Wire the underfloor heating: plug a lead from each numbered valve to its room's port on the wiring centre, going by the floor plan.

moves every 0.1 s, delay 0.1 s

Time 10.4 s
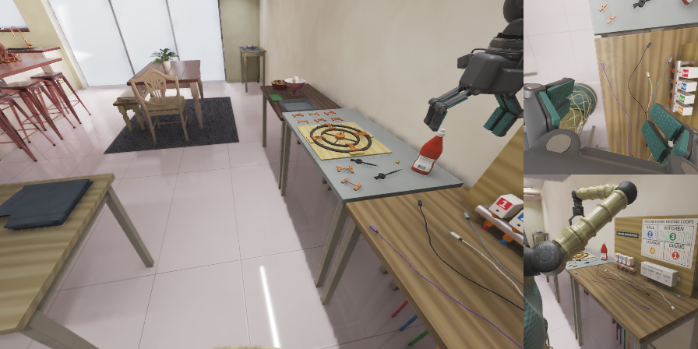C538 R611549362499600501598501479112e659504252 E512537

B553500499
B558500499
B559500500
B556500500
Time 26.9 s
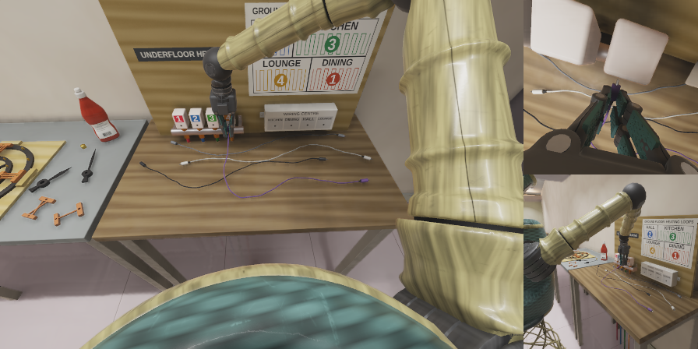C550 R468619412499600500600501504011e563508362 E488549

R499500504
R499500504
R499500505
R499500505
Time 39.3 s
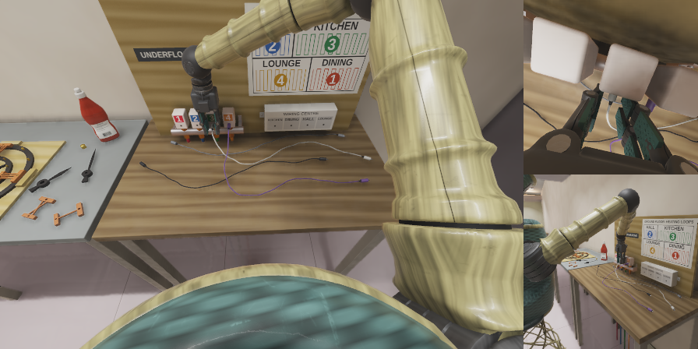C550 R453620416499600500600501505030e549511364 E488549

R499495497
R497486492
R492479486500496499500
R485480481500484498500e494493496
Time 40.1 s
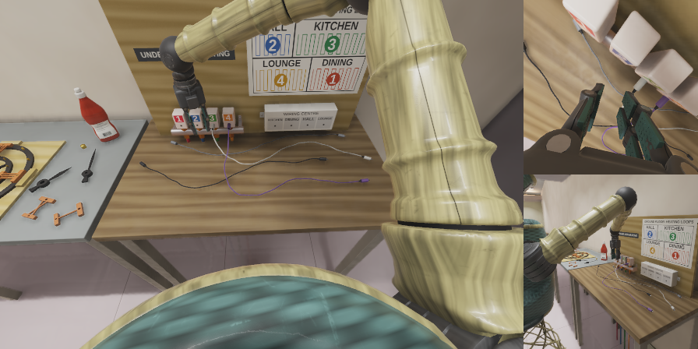C550 R444611407503600502589497545034e546508362 E488549

R483514495501463498500e489516508
R484521498502464498500e490519509
R487530502502469499500e490522510
R493539505501480499500e492525511
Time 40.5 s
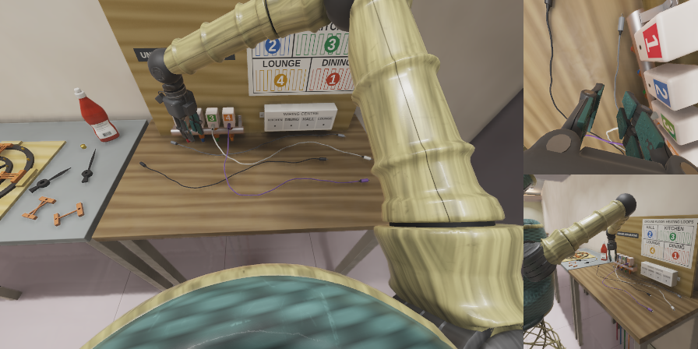C550 R436620406504600507548492587034e539517367 E488549

R499541506501490500500e494524510
R503533506e498517507
R504520504e500510504
R502508501
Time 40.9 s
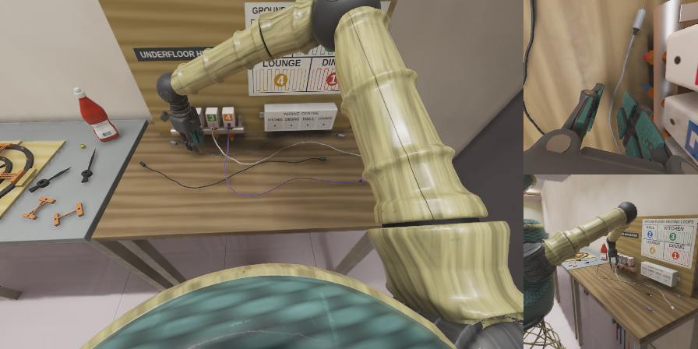C550 R436634408503600508540492591034e538525370 E488549

R500502499500500500500
hold
hold
R501503502500500500486
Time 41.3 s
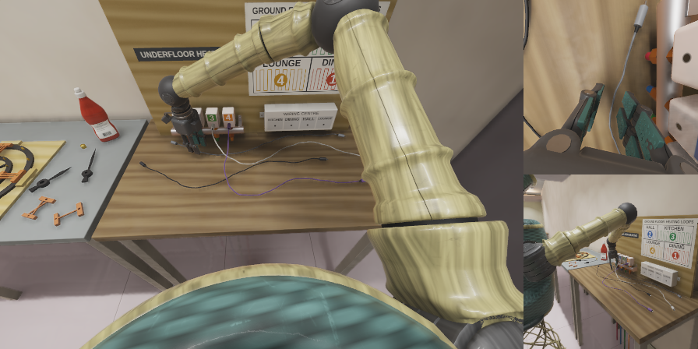C550 R437635408503600508540492591034e538526370 E488549

R502507505
R502512506499500501500
R502515505
R501513503499500501500
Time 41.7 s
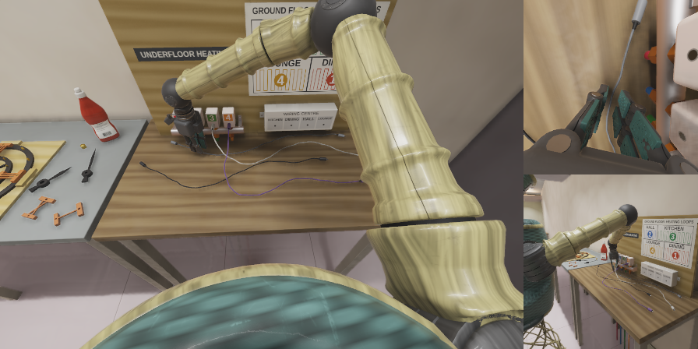C550 R437639410503600507540493591020e538528371 E488549

R500508501
R500504500
hold
hold
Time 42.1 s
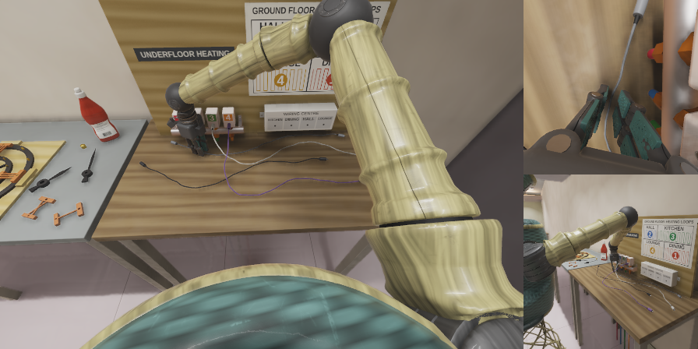C550 R437642410502600506540493591020e538530372 E488549

R500499500500500500480
R500500500
Re501502501
hold
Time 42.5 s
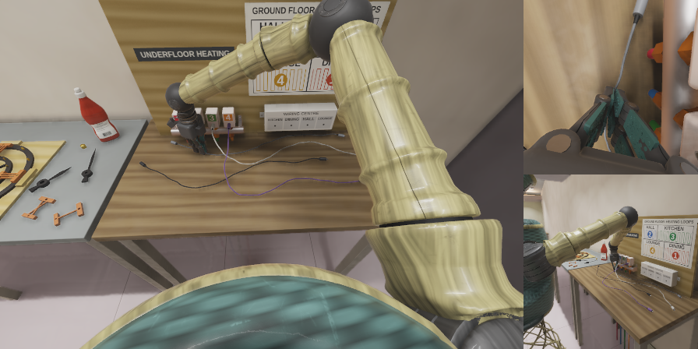C550 R437642410502600506540494591000e538531372 E488549

hold
hold
R500501499500500500513
R500502500499500500500
R500502500
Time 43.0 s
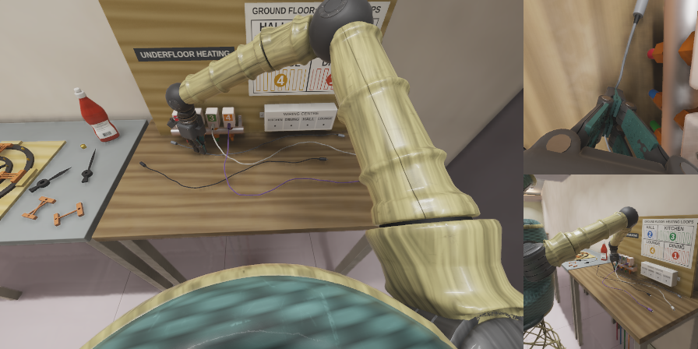C550 R437642410502600506540494591003e538531372 E488549

hold
hold
R500503500500500500487
hold
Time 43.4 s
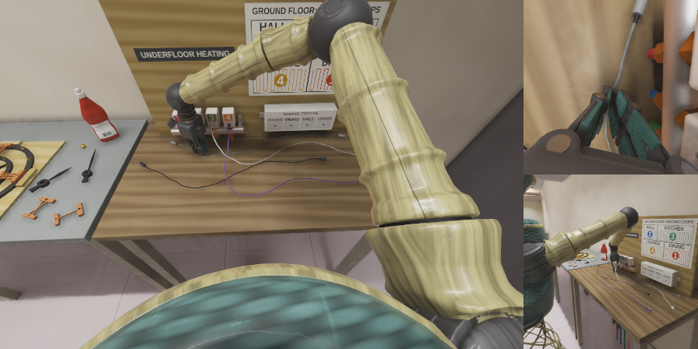C550 R437642411502600505540494591012e538531373 E488549

hold
hold
hold
hold
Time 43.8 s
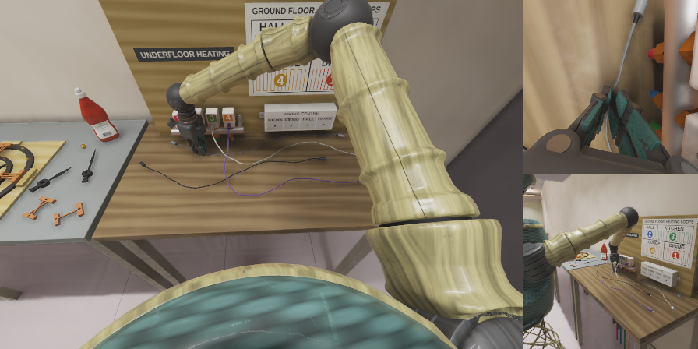C550 R437642410502600505540494591001e538531373 E488549

hold
hold
hold
hold
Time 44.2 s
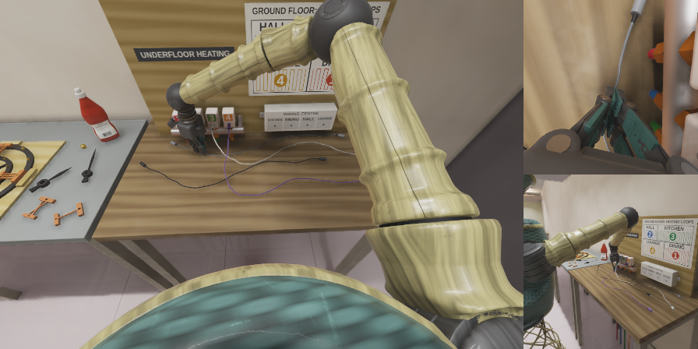C550 R437642411501600506540494591001e538531373 E488549

R500498494
R501495488499499500500
R502493478499496500500e508492498
R503494470498492500500e511494499
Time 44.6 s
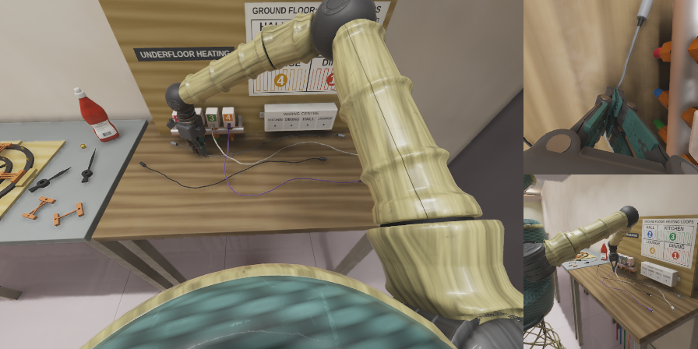C550 R438641405501600505538495592001e540529372 E488549

R503496466497488500500e511495499
R503499466497486501500e510495499
R502502469497487501500e509498500
R502504473497489500500e506502501
